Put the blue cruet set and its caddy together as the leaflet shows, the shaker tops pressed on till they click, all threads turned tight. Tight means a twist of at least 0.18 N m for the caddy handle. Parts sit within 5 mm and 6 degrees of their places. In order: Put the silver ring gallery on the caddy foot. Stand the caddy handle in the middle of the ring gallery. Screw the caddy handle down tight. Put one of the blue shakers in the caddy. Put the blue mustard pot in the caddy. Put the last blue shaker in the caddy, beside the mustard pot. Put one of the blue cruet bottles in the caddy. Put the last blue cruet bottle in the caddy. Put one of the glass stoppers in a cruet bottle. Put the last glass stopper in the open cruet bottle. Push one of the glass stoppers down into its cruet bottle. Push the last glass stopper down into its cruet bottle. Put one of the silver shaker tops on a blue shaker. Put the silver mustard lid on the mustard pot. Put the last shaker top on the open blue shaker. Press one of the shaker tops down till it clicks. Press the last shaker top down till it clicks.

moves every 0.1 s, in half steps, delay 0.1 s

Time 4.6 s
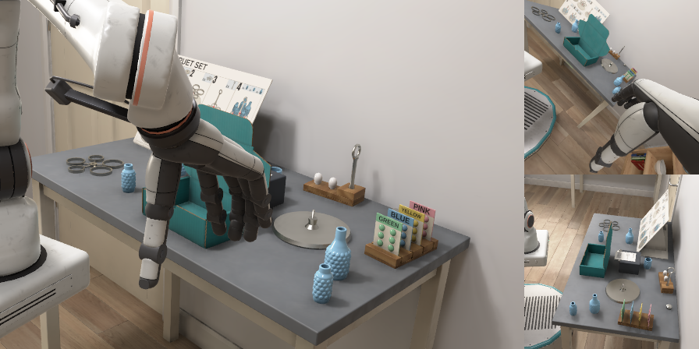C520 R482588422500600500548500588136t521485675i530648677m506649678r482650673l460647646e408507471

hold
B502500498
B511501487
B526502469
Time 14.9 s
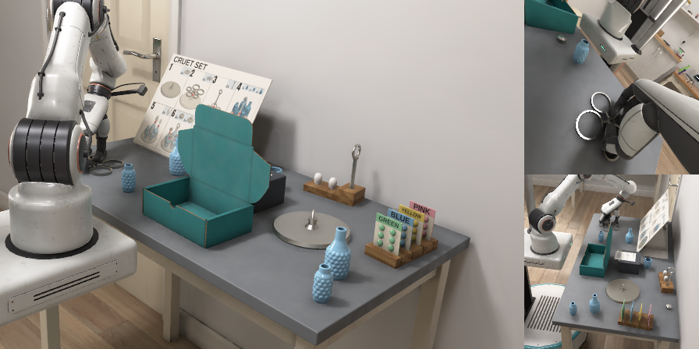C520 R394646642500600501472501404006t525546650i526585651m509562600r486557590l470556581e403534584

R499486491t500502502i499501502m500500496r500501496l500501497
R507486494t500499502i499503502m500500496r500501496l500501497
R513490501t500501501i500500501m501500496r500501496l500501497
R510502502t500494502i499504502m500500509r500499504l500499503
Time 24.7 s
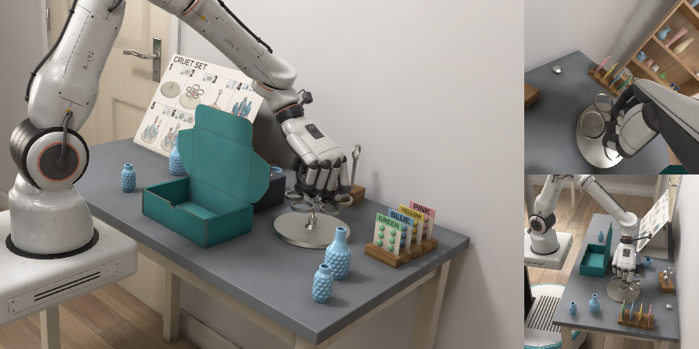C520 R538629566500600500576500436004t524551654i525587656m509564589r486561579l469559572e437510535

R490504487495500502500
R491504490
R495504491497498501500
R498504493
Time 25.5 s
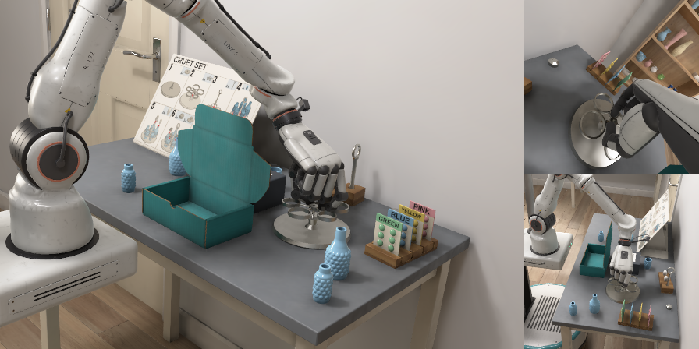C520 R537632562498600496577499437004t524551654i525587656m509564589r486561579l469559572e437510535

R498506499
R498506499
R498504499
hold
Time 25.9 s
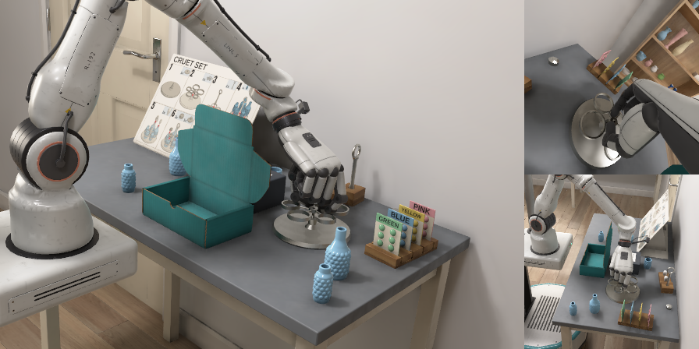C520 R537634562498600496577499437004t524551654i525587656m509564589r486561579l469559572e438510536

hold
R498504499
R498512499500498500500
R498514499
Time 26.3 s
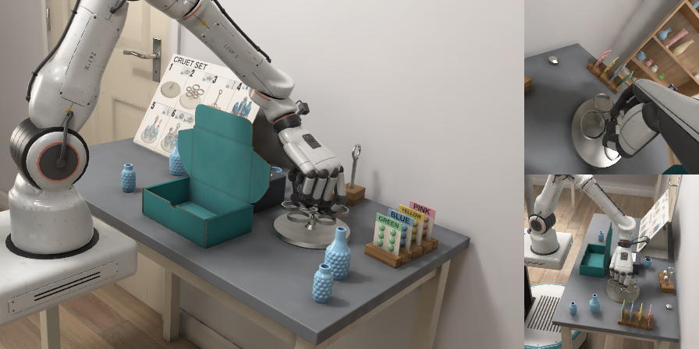C520 R537634562498600496577499437004t524551654i525587656m509564589r486561579l469559572e438510536

R499512497
hold
R498500499
hold
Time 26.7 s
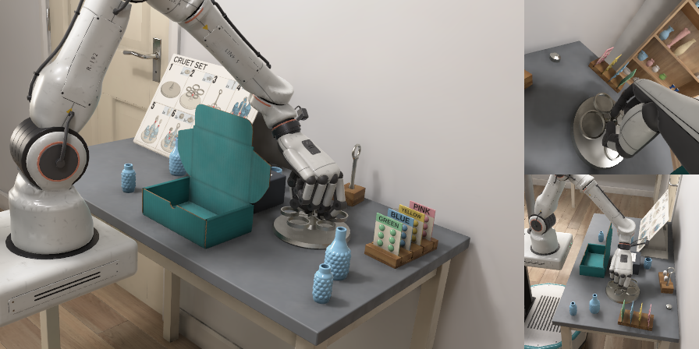C520 R537637562498600496578499437004t524551654i525587656m509564589r486561579l469559572e439511537

hold
Rt500505498i501495498
Rt500501500i500499500
Rt500499500i500501500
Rt500498500i500502500
Rt500497500i500503500
R501500498500498500500t500496500i499504500m500500501r500500501l500500501
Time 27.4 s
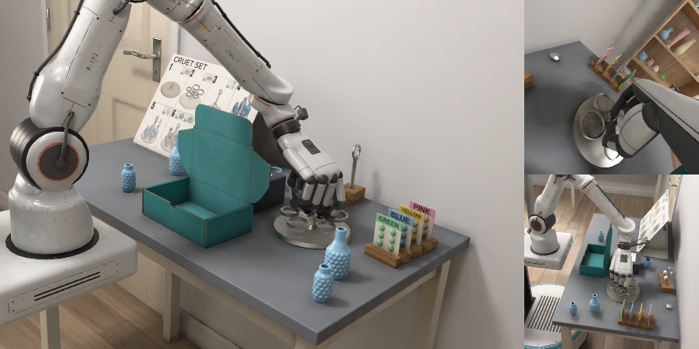C520 R536637562498600496578499437004t524550654i525588656m509564589r486561579l469559572e439511537

Rt500492500i499506500m500499507r500499502l500499502
Rt500491501i499505500m500499508r500497509l501497508
R498498499t500492500m500500508r500498506l501498505
Rt500493501m500500508r500496506l502497505
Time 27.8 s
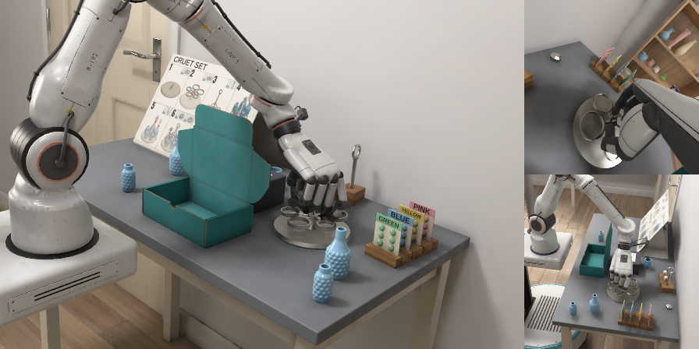C520 R537637562498600496578499438014t524543654i524594656m509563595r486559583l469558575e439511537

Rm500499507r500498505l501498504
Rm500499505r500498504
Rm500499503r500500503l500500503
R498500499t500502500i500499500r500501503l500501503
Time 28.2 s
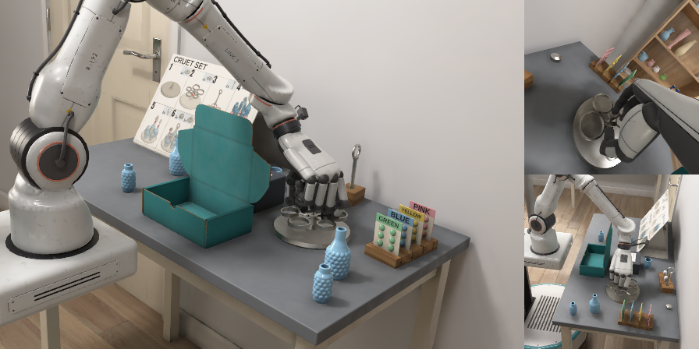C520 R537637562498600496578500438020t524538654i524595656m509562604r486556591l470554582e439511537

R498490499t501507499i501495499m500500498r500502500l500501500
R498474499t501512497i501491497m500499495r500501496l501501497
R502458505t501512496i502490496
R508448514501498498500t499496501i499503501m500500503r500500503l501500502
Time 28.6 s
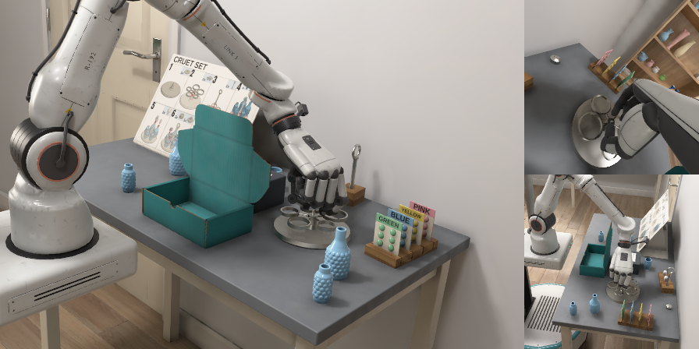C520 R537634562498600496578499438007t525546652i525589654m509561601r486557590l470556581e438510536

R508460514i499506503m500500503r500500503l500500503
R504480506m500500503r500500503
Rt500497501m499501502r500500501l500500501
hold
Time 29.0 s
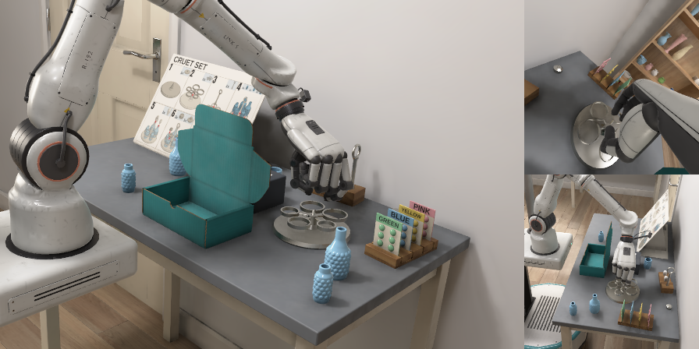C520 R538627565499600496579499439015t524541654i524593656m509561604r486557593l470556584e436509535

R498500499m500501501
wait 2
Rt501496505i499506507m500500505
Rt500482517i497523519m498505528
Rt499463522i504541521m497534560
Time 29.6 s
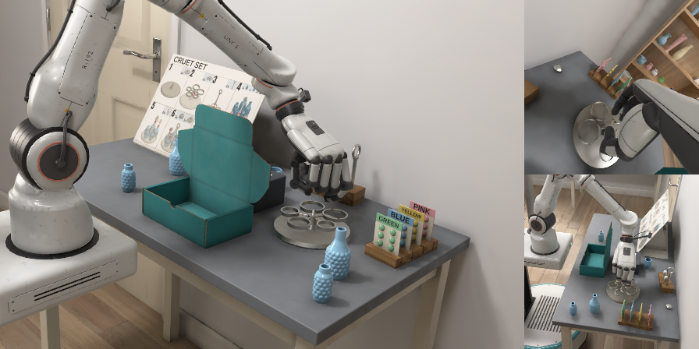C520 R538627565498600496579499439018t524539656i524595659m509562607r486557593l470555584e436509535

Rt500459515i507540511m497576562
Rt499466503i506525501m501570538
Rt498482497i506508499m503544509
Rt498491498i505506499m503521500
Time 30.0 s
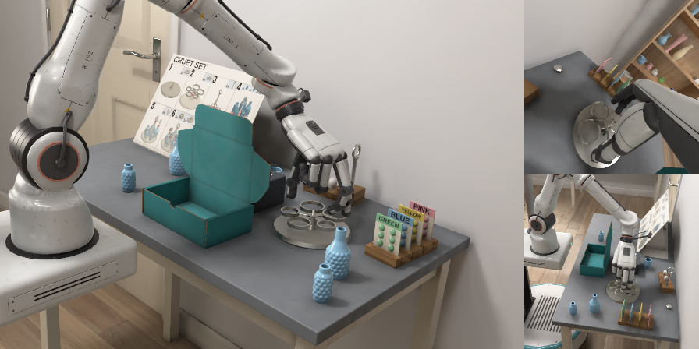C520 R538627565498600496579499439121t524493677i529643678m506628678r486557593l470555584e436509535

hold
Rt499501501i501502500m500499500
R500494500500498500500t500512502i500491501m500489500
R503488503t500513501i500486501m500488500
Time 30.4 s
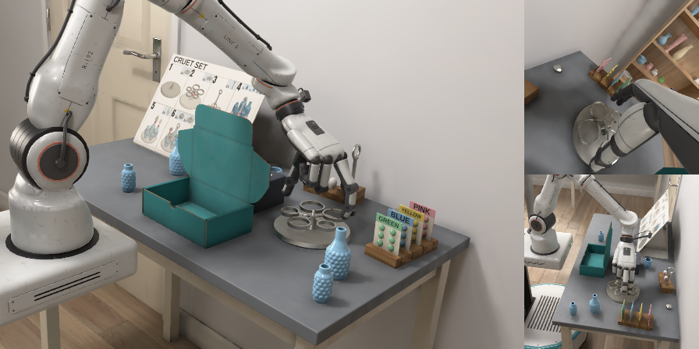C520 R538627565498600496579499439136t522485675i534649677m509647678r486557593l470555584e436509535

R504486506500498500500t500512501i500489500m500488500
R503486508500498500500i500491499m500488500
R506482511500496500500i500489500m500488500
R511478517501494498500t500502498i500488500m500488500
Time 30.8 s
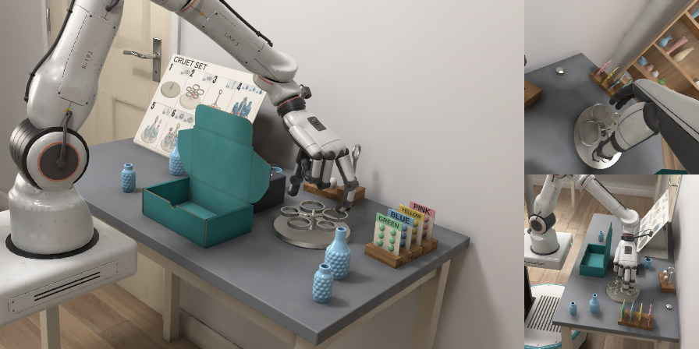C520 R539625566498600496580499440109t522501679i533632678m509630678r486557593l470555584e436509535

R514476520501494498500t500508499i500488500m500488500
R515476523500494500500t500510500i500488500m500488500
R517474528500492500500t500511500i500488500m500488500
R520472531501490498500t500511500i500488500m500488500
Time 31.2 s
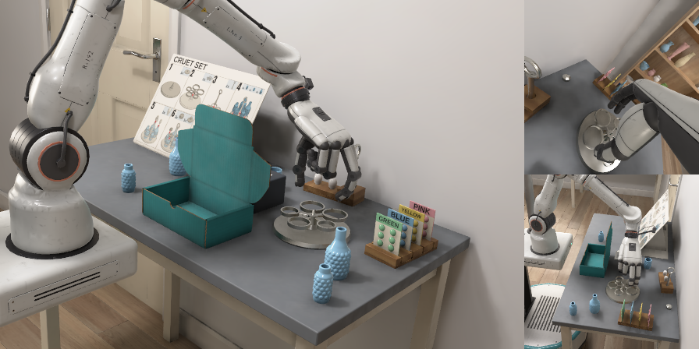C520 R542620571499600496583499444086t522507677i533616678m509614678r486557593l470555584e436510536

R521470534501490498500t500510500i500488500m500488500
R522470537501490498500t500511500i500488500m500488500
R523470539501490498500t500511500i500488500m500494500
R523470539501488498500t500511500i500495500m500495500
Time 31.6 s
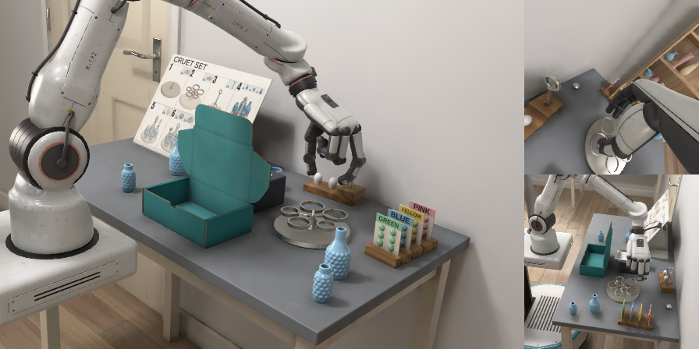C520 R547614578500600496586498450057t522521677i534600678m509598678r486557593l470555584e438511538

R523470541501486498500t500512500i500495500m500496500
R523470541501486496500t500512500i500498500m500497500
R523472541503486497500t500505499i500496499m500497499
R521474540503488499500t501519495i499489497m500490496r500500497l500501498
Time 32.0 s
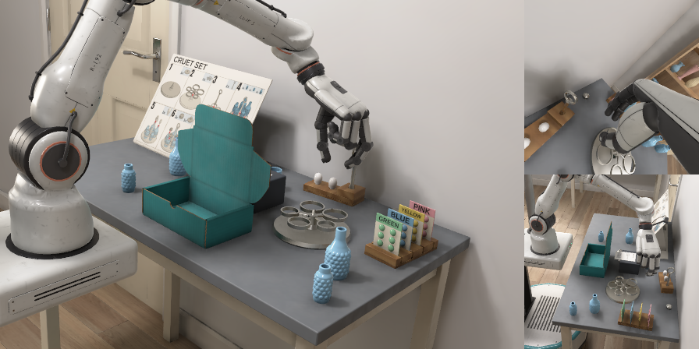C520 R553608588502600496591497458035t522536677i534593678m509592678r486557593l470555584e440513541

R520474538501488496500t500501500i500499500m500499500r500500501l500500501
R519474540501488496500t501512497i499496499m500496499r500500499l501500499
R518476537503488497500t499494502i501506501m500506502r500500502l501499501
R518478537503488499500i501504501
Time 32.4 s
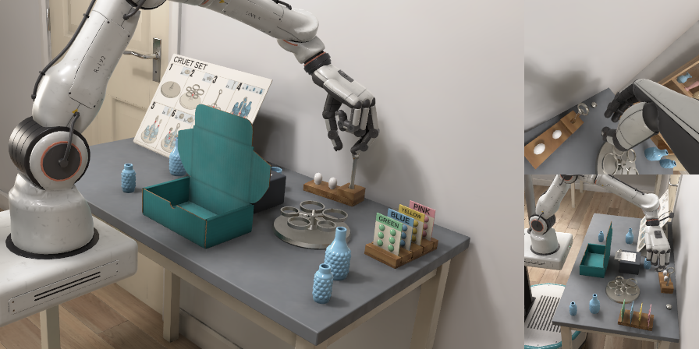C520 R558603597503600497594496467021t522545675i533588677m509588677r486557593l470556584e443515544

R514482531503492499500l500500501
R511484528501494498500
R509486525501494498500
R508488523503496499500
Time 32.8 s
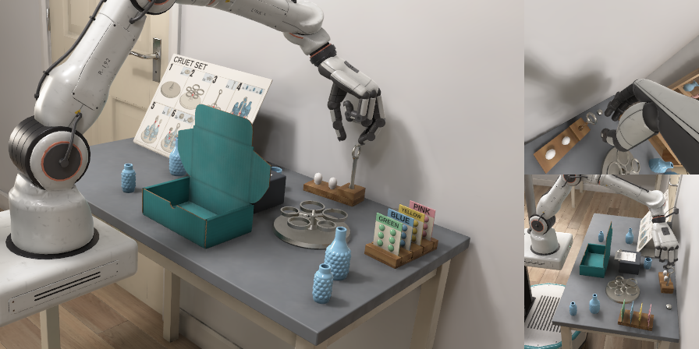C520 R561599604504600498596496474029t521541676i534592678m509592678r486557594l470555585e445517546

R507490516503496499500
R505494510
R503498510
R503498510501498498500
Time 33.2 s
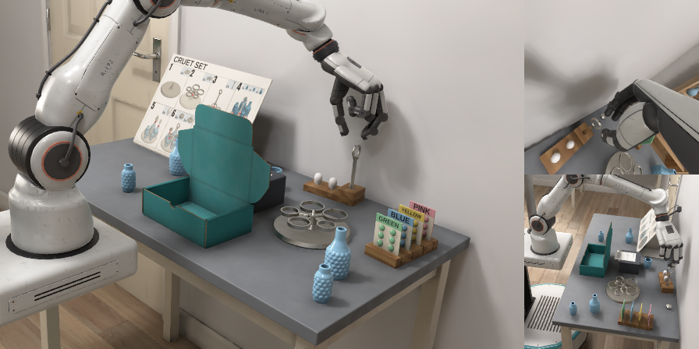C520 R563597608504600498597495476030t521541676i534592678m509592678r486557594l470555585e447519548

R500500504
R500504500
R499508497
R499508497
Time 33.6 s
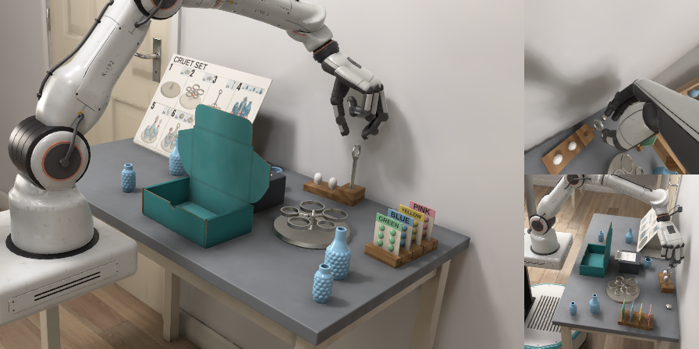C520 R564598610505600498597495477030t521541676i534592678m509592678r486557594l470555585e447519549

R498504499
hold
hold
R501500498
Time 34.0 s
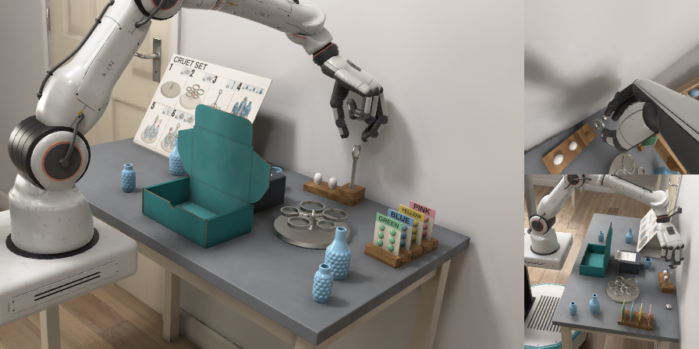C520 R564599610505600499597495477030t521541676i534592678m509592678r486557594l470555585e447519549

R505512504
R509526510
R507546509
R505558504
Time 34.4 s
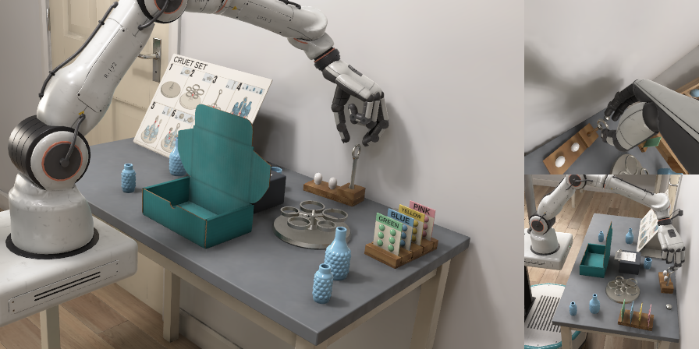C520 R565603612505600499597495477030t521541676i534592678m509592678r486557594l470555585e449521550

R500558500
R498548499
R498534499
R498522499
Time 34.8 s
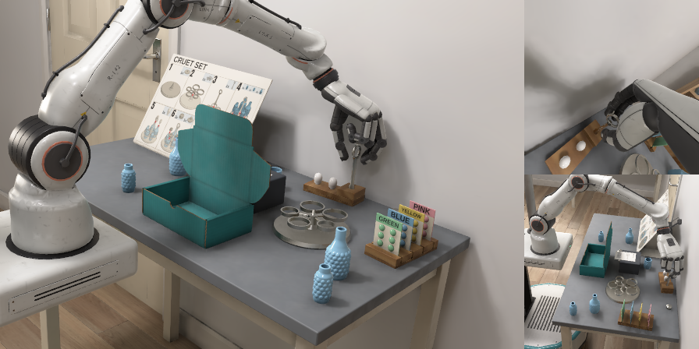C520 R565615612505600499597495477030t521541676i534592678m509592678r486557594l470555585e451523552

R499510497
hold
hold
hold
Rt500503500i500497500m500498500
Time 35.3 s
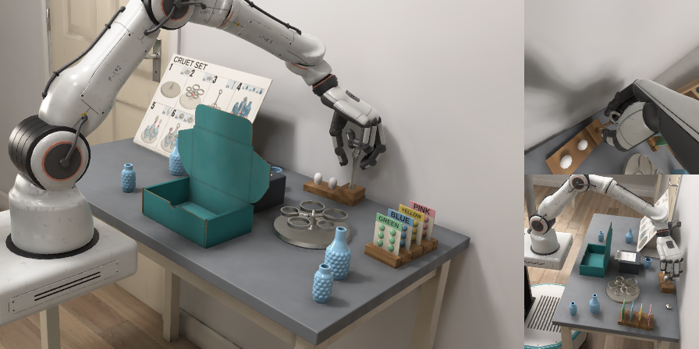C520 R565618612505600499597495477030t521541676i534592678m509592678r486557594l470555585e452524553

Rt500505500i500495500m500495500
Ri500495500
Rt500504500i500495500m500495500
Rt500503500i500495500m500495500
Rt500503500i500495500m500495500
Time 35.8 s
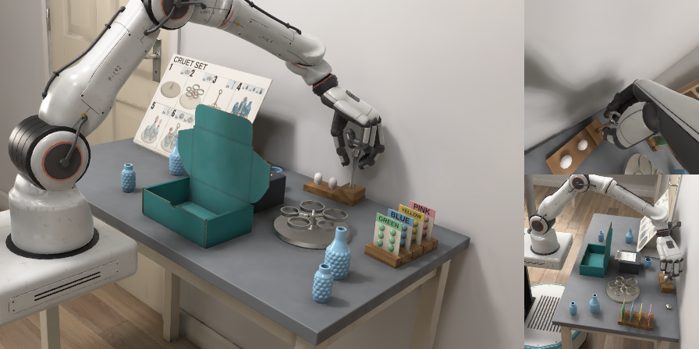C520 R565618612505600499597495477019t521546676i534586678m509587678r486557594l470555585e452524553

Rt500504500i500494500m500495500
Ri500494500m500495500
Rt500504500i500494500m500495500
Rt500504500i499494500m500495500
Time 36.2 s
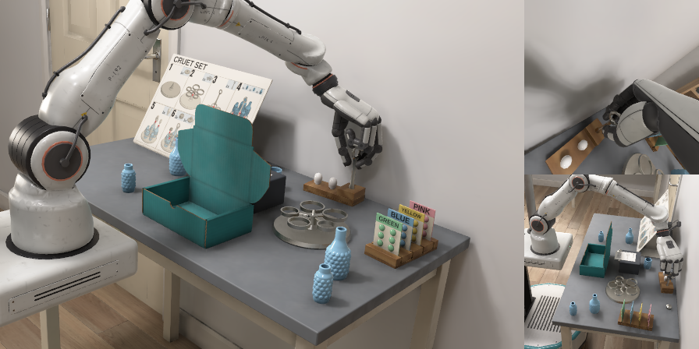C520 R565618612505600499597495477008t522550676i534579678m509580678r486557594l470555585e452524553

Rt500504500m500495500
Rt499500500i500498499m500499500
Rt500504499i500498499m500499499r499500499l500500499
Rt501507498i499497499m500498498r500500496l501500496
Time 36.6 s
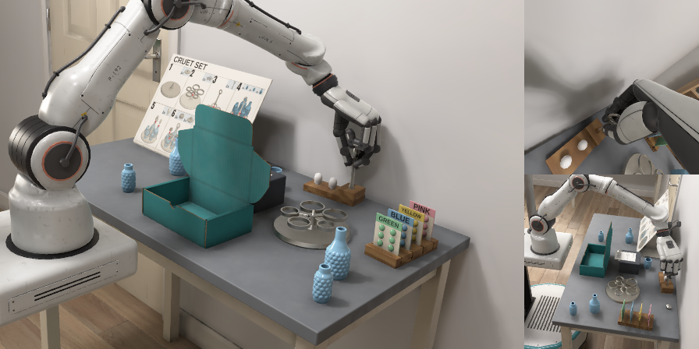C520 R565618612505600499597495477001t521552677i534574678m509576678r486557594l470555585e452524553

hold
Rt501507498i499496499m500496499r500500496l501501496
R498496499t500504499i500497499m500497499r500500496l501501496
R498482499r500500496
